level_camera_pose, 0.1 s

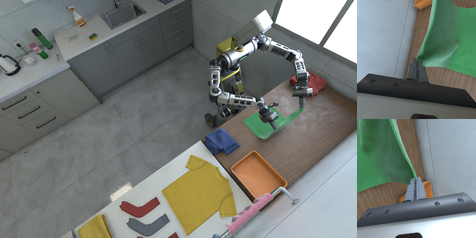R 501 1109 537, 52 66 -53, 37 -74 -56, 3. L 721 1110 684, 2 61 -80, -37 74 56, 3. Base. Camera 1345, -12 86 50, 99 14 0
R625777384552566447537426444003 L680777421502561420463574556003 B500500500

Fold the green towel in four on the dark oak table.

R627781381552566446537426444004 L682781418502560420463575556002
